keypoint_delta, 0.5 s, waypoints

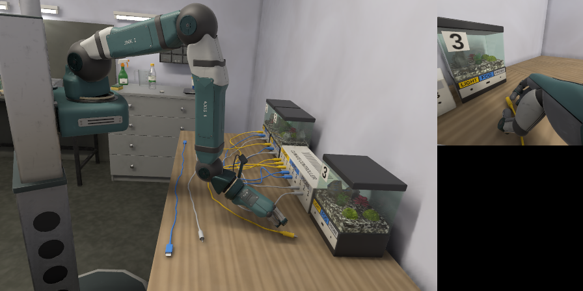R 198 458 668, 65 71 28, 48 -10 -87, 13, tips 17 27 107, 18 67 108, 7 44 74. Base. Camera 491, 3 35 94, 100 -8 0

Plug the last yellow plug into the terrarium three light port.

R497502500504497505507496496t500499500i500500500m500500500 B500500500
